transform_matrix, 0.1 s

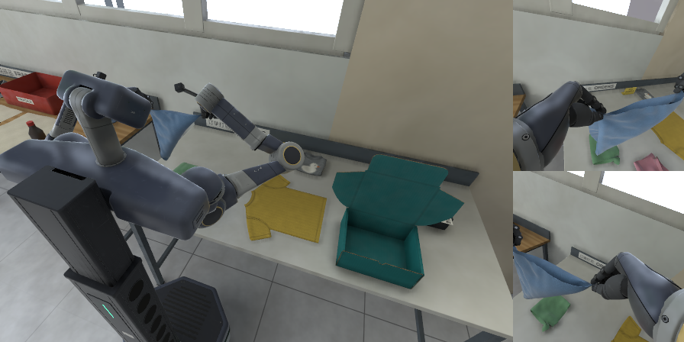R 464 -18 406, 18 40 -90, 96 12 24, 0, tips 14 42 125, 22 51 126, 4 48 125, -12 47 121, -28 49 110. L 460 244 381, 9 -73 -68, -99 0 -14, 2, tips 11 -45 124, 22 -51 126, 4 -73 126, -13 -73 122, -27 -75 109. Base. Camera -334 -491 923, 72 22 -66, 33 -94 4
right matrix: -0.203 0.963 0.178 0.464 0.909 0.119 0.398 -0.018 0.363 0.243 -0.900 0.406; gripper: 0.000; thumb: 0.014 0.042 0.125; index: 0.022 0.051 0.126; middle: 0.004 0.048 0.125; ring: -0.012 0.047 0.121; little: -0.028 0.049 0.110
left matrix: -0.100 -0.991 0.092 0.460 -0.685 0.001 -0.728 0.244 0.722 -0.136 -0.679 0.381; gripper: 0.002; thumb: 0.011 -0.045 0.124; index: 0.022 -0.051 0.126; middle: 0.004 -0.073 0.126; ring: -0.013 -0.073 0.122; little: -0.027 -0.075 0.109
base: 0.000 0.000 0.000

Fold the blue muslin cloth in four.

right matrix: -0.193 0.964 0.181 0.464 0.912 0.108 0.396 -0.019 0.362 0.242 -0.900 0.403; thumb: 0.016 0.052 0.122; index: 0.021 0.045 0.124; middle: 0.004 0.045 0.124; ring: -0.013 0.047 0.122; little: -0.028 0.050 0.109
left matrix: -0.096 -0.991 0.093 0.460 -0.698 0.000 -0.716 0.248 0.710 -0.134 -0.691 0.384; gripper: 0.000; thumb: 0.016 -0.055 0.121; index: 0.021 -0.043 0.122
